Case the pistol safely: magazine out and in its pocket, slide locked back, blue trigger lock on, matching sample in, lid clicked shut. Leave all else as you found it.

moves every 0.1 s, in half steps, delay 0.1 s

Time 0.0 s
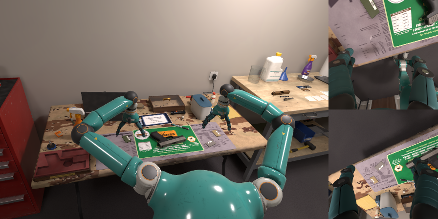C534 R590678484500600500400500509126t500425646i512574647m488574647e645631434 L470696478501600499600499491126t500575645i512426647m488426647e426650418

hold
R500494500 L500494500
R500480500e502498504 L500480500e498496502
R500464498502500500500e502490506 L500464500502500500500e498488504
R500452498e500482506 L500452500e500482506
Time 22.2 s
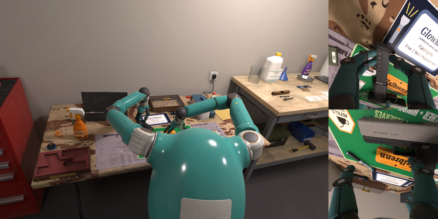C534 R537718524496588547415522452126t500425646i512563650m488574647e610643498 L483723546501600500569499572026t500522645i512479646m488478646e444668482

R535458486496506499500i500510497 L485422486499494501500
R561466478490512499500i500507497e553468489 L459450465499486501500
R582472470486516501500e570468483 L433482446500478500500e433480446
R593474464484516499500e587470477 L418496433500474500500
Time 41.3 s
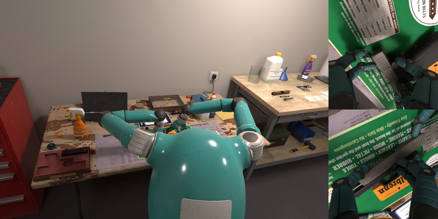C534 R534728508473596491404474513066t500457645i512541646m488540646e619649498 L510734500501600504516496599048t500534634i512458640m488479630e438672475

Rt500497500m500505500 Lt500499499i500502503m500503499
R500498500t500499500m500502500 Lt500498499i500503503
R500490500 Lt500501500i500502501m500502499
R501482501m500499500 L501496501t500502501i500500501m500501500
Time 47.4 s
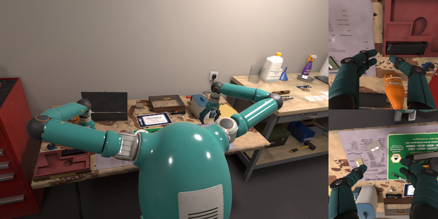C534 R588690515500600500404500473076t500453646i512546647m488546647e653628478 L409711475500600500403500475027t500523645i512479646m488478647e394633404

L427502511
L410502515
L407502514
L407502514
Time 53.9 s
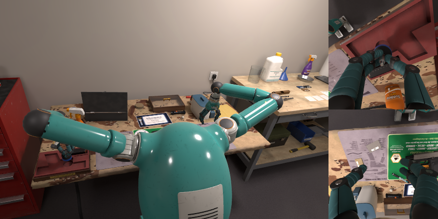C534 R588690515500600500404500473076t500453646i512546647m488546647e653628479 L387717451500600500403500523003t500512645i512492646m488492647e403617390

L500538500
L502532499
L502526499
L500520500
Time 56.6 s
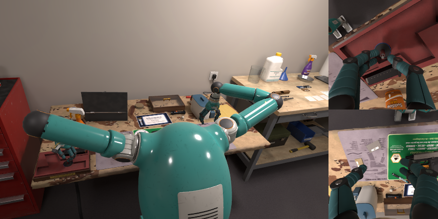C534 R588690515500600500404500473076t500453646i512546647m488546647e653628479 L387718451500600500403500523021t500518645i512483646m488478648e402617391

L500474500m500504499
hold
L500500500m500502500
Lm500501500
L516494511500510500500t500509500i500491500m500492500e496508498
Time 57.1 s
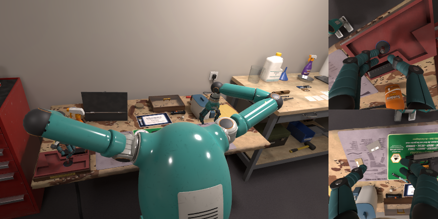C534 R588690515500600500404500473076t500453646i512546647m488546647e653628479 L387715451500600500403500523019t500518645i512483646m488482647e404616390

L546486530500528500500t500517500i500483500m500483500
L571484547500544500500t500524500i500476500m500476500
L583492556500552500500t500526500i500473500m500473500
L591498560500554500500t500526500i500472500m500472500
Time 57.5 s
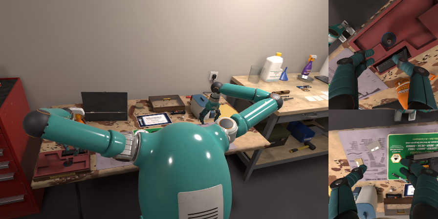C534 R588690515500600500404500473076t500453646i512546647m488546647e653628479 L396713457500600500409500541048t500534646i512468647m488468647e402618391

L593500559500554500500t500526500i500473500m500472499
L594500558500554500500t500522500i500479500m500478499
L594502558500554500500t500514500m500487500
L598502556500552500500i500491499m500491499e478588588
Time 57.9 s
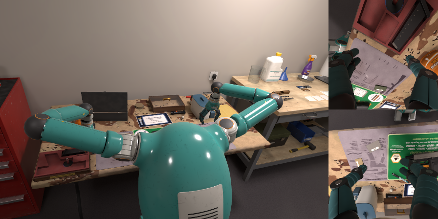C534 R588690515501600500404500473076t500453646i512546647m488546647e653628479 L419712471500600500437500578119t500569646i512432647m488432647e393636405

L596500553500550500500t500506499e491582596
L599500551500552500500t500504500e502578603
L599502551500550500500m500499500e515572609
L599500551500550500500e526560611
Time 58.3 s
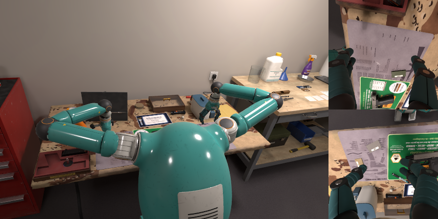C534 R588691515501600500404500473076t500453646i512546647m488546647e653628479 L440713482500600500473500596126t500576646i512426646m488426646e393653428

L600500545500550500500
L604502540500552500500
L605498537500554500500t500499499
L604500533500554500500
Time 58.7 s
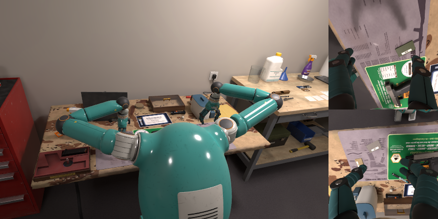C534 R588690515501600500404501473076t500453646i512546647m488546647e653629479 L463712492500600500512500599126t500576646i512426646m488426646e404663452

L606500532500556500500
L607502534500556500500
L605502535500554500500e583500577
L602500537500554500500e583476570
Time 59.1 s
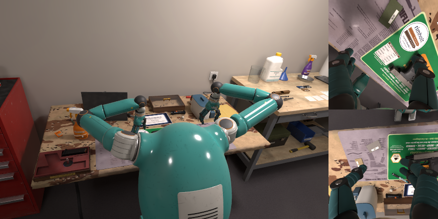C534 R588690515501600500404501473076t500453646i512546647m488546647e653629479 L483712498499600500547500588126t500575645i512426646m488426646e416666467

L601498542500554500500e586474564
L600500545499554498500e591488556
L601500547501554497500
L600502548502554499500
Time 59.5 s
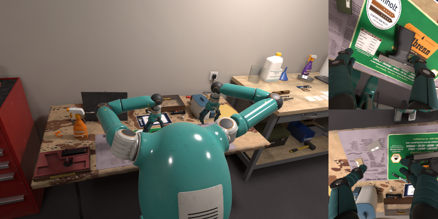C534 R588690515501600500404501473076t500453646i512546647m488546647e653628479 L508712509500600499582501558126t500575645i512426646m488426646e441662484

L596504546503552501500
L571504533502538499500
L531502516502518499500
L505500504
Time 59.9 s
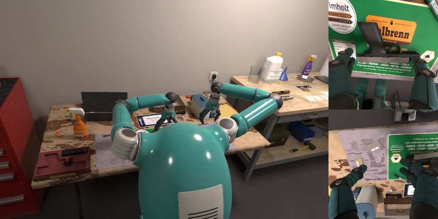C534 R588690515501600500404500473076t500453646i512546647m488546647e653628479 L525713516499600500596501529126t500575645i512426646m488426646e456661489

hold
L500500500
L500518500500500500500
L501552497500502500500
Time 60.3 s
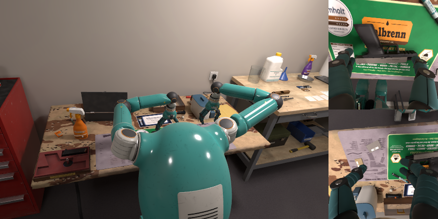C534 R588690515500600500404500473076t500453646i512546647m488546647e653628479 L526714517500600501596500528126t500575645i512426646m488426646e457662489

L500570496
L501566497
L500554500
L500538500
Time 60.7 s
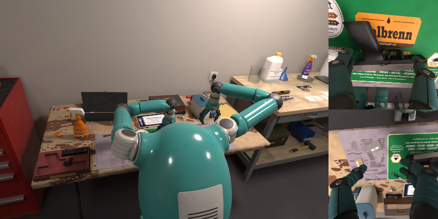C534 R588690515500600500404500473076t500453646i512546647m488546647e653628479 L526727516500600500596500527126t500575645i512426646m488426646e457669487

L500522500
hold
hold
hold
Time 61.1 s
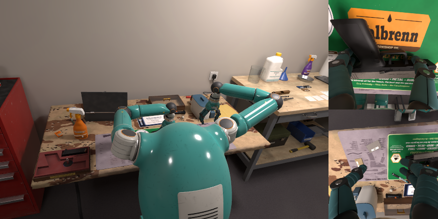C534 R588690515500600500404500473076t500453646i512546647m488546647e653628478 L526732517500600500596500527126t500575645i512426646m488426646e457671487

Lt500491500i500509500m500509500
Lt500487500i500513500m500512500
Lt500488500i500501500m500511500
Lt500491500i500496501m500511500
Lt500504501m500511500
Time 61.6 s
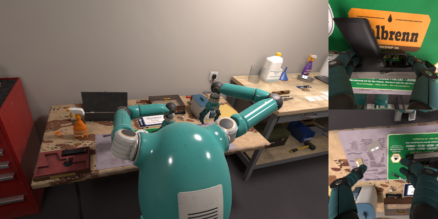C534 R588690515500600500404500473076t500453646i512546647m488546647e653628478 L526731516500600501596500527112t500563645i512430646m488438647e457671487

Lt500500502i500507502m500503501
Lt500487503i500518503m500510502
Lt500473502i500526503m500519502
L500494500t500470501i500525503m500524501
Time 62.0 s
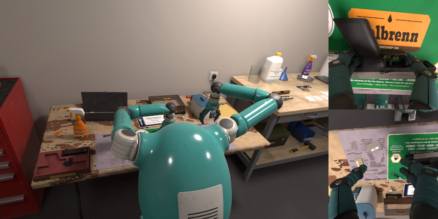C534 R588690515500600500404500473076t500453646i512546647m488546647e653628479 L526731517500600501596500527110t500564647i512433648m488441647e457671487

L500482500t500470500i500526502m500524500
L500462500t500470500m500524500
L501436502
L497418499
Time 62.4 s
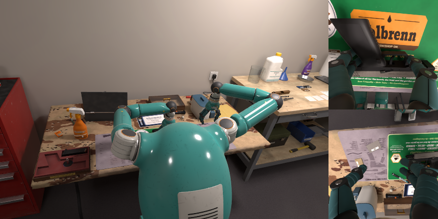C534 R588690515500600500404500473076t500453646i512546647m488546647e653628479 L526726517500600501596500527107t500563646i512435647m488443647e456667488

L492404495
L471418485497500499500
L441452471
L415482460496502500500
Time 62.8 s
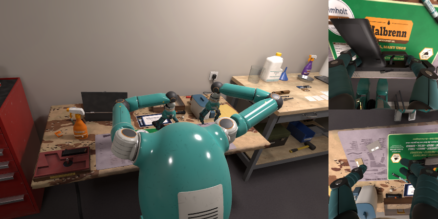C534 R588690515500600500404500473076t500453646i512546647m488546647e653628478 L523710515500600501596499527107t500563646i512435647m488443647e453659488

L403492456
L400494455
L400498455
L401498457496502500500
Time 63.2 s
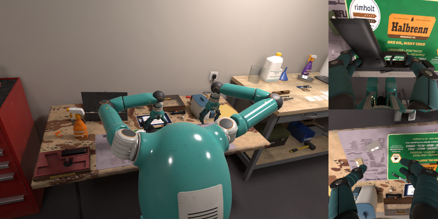C534 R588690515500600500404500473076t500453646i512546647m488546647e653628478 L500708505500600500597500526107t500563646i512435647m488443647e428659477

L398498459
L396496464496502500500
L394496468
L395496470
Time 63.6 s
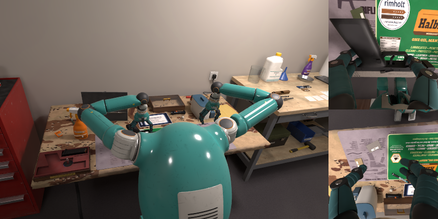C534 R588690515500600500404500473076t500453646i512546647m488546647e653628478 L478708496501600499597499524107t500563646i512435647m488443647e409658460

L395496470496502500500
L397496469
L396496464
L401496457
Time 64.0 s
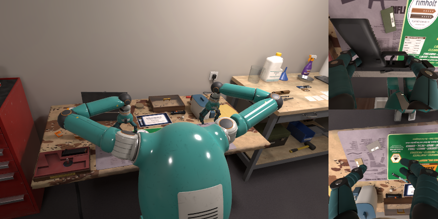C534 R588690515500600500404500473076t500453646i512546647m488546647e653628478 L455708490501600498597499523107t500563646i512435647m488443647e397652438

L402496451496502500500
L406496446
L405496445496500500500
L406496442497500502500
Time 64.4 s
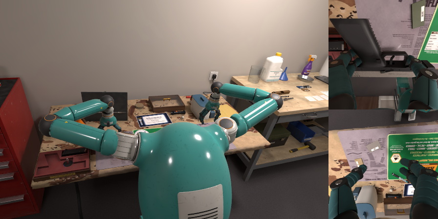C534 R588690515500600500404500473076t500453646i512546647m488546647e653628478 L433708479502600497597499523107t500563646i512435647m488443647e392641415

L406496442497502502500
L407496443496502500500
L405496445
L404496447
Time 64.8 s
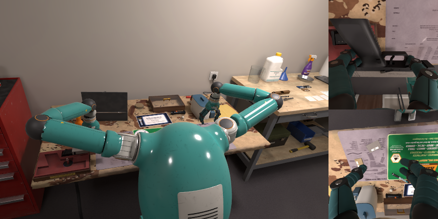C534 R588690515500600500404500473076t500453646i512546647m488546647e653628478 L415708468502600495598499522107t500563646i512435647m488443647e395630401

L404494447496502500500e521464455
L404494447e517476468
L403496448t500469501i500526503m500522500e516480473
L413508454496502500500
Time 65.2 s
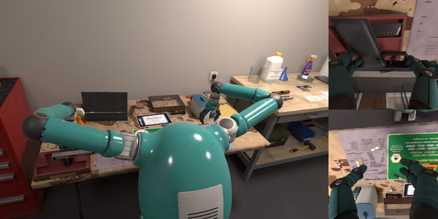C534 R588690515500600500404500473076t500453646i512546647m488546647e653628478 L391708455502600494598499521107t500563646i512435647m488443647e401620389

L430524462
L456528476
L482514490
hold
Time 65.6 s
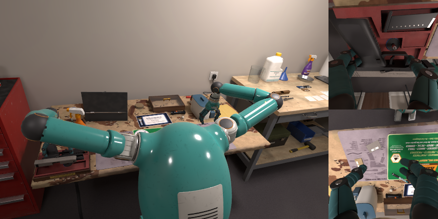C534 R588690515501600500404500473076t500453646i512546647m488546647e653628478 L378713448502600493598499520107t500563646i512435647m488443647e401620389

hold
hold
hold
L499510506498496501500
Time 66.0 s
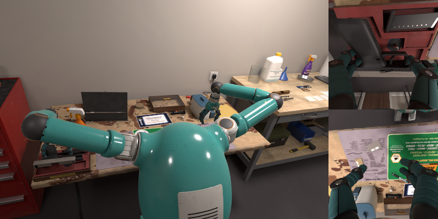C534 R588690515500600500404500473076t500453646i512546647m488546647e653628478 L378713448502600493598500520107t500563646i512435647m488443647e401621390

L497524509498492501500
L498532508
L499532503500498500500
L500528500
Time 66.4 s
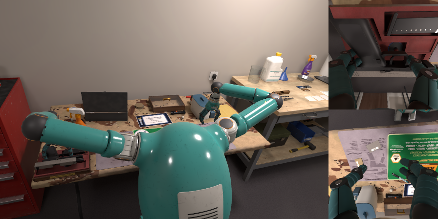C534 R588690515501600500404500473076t500453646i512546647m488546647e653628479 L377719449502600493597500524107t500563646i512435647m488443647e399624393

L501522502
L500516500
L500512500
L502510499
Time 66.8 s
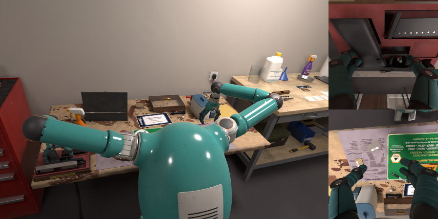C534 R588690515501600500404500473076t500453646i512546647m488546647e653628479 L377725449502600493597499524107t500563646i512435647m488443647e398626394

L502508499
L500504500
hold
hold
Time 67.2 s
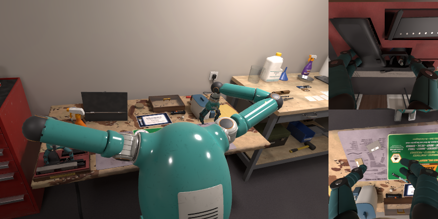C534 R588690515500600500404500473076t500453646i512546647m488546647e653628478 L377726449502600494597500524107t500563646i512435647m488443647e397626394

L500506500t500477502i500520503m500516500
L500504500t500492501i500507501m500505500
L500502500t500501500i500499500m500499500
L500498500t500502500i500498500m500498500
L502486499500500500500t500503500i500497500m500497500
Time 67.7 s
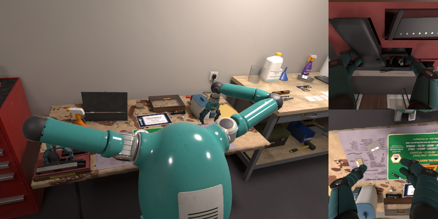C534 R588690515500600500404500473076t500453646i512546647m488546647e653628479 L377726449502600493597500524110t500565646i512433646m488441647e397626395

L502466499t500503500i500496500m500496500
L500440500t500505500m500491500
L500428500t500503500i500500501
L502450499
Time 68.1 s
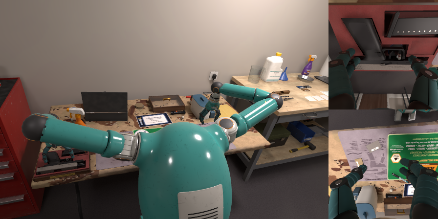C534 R588690515500600500404500473076t500453646i512546647m488546647e653628479 L377717449502600494597500524121t500570646i512429646m488434647e400621391

Li500502500
hold
L498500501
L494498506500498500500t500496500i500503500m500503500
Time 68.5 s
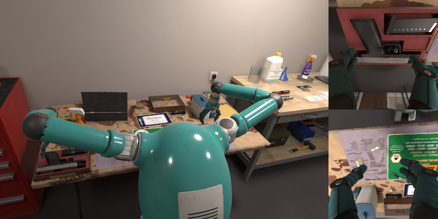C534 R588690515500600500404500473076t500453646i512546647m488546647e653628479 L378713449502600494597499524122t500570646i512431647m488431647e401621390

L469494534501490502500t500488500i500511500m500511500
L441488564503482501500i500512500
L429488574504478502500t500492499i500511499m500510499
L427488578504476502500t500495499i500511499m500510499
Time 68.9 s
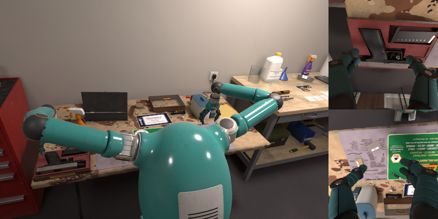C534 R588690515500600500404500473076t500453646i512546647m488546647e653628478 L369711459502600495594499533100t500559646i512442647m488441647e396629398

L428486577505476504500t500496500i500512500m500511500
L428486577505476504500t500494500i500513500m500512500e486560578
L430488576505476504500t500493500i500506500m500511500e495552591
L435488573503478505500t500492500i500505500m500505500
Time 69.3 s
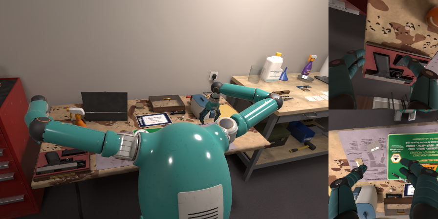C534 R588690515500600500404500473076t500453646i512546647m488546647e653628479 L353708476502600499587499549081t500553646i512456646m488454647e392643416

L458494546500486504500t500491500i500503500m500504500
L485496517t500495500i500501500m500501500
Li500506500m500506500
Lt500501500i500501500m500501500
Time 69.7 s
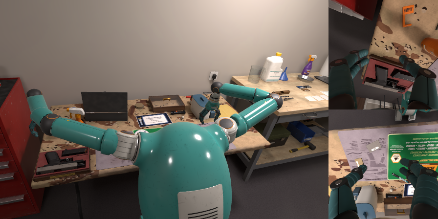C534 R588690515500600500404500473076t500453646i512546647m488546647e653628479 L346707484500600500582500557069t500545646i512459646m488459647e393647426

Lt500497500i500502500m500502500
Lt500499500i500499500m500499500 B500502498
Lt500495500i500503500m500503500 B502505493
Lt500498500i500499500m500499500 B503510488
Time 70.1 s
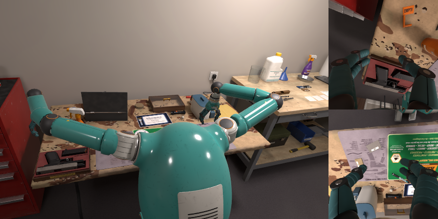C534 R588690515500600500404500474076t500453646i512546647m488546647e653628477 L346706484500600500583500556065t500544646i512461646m488461647e392647427

Lt500498500 B504515482
B506520477
B507523473
L498502501 B508527469
